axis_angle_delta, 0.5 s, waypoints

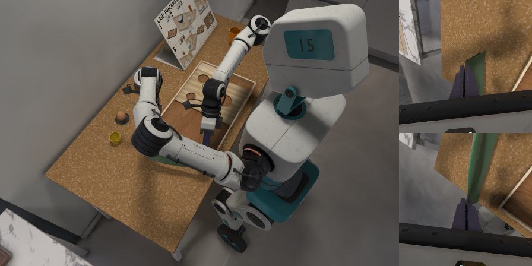R 229 209 172, -28 45 -85, 45 -72 -53, 3. L 418 321 181, -28 45 -85, 45 -72 -53, 2. Base. Camera -43 569 1116, 32 -38 -87, -75 -66 2

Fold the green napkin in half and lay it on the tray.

right position: 0.0 0.0 0.0; rotation: -0.54 -0.84 0.03 0.1; gripper: 0.6
left position: 0.0 0.1 0.0; rotation: -0.50 -0.80 -0.34 0.3; gripper: 0.0
base: 0.0 0.0 -13.6
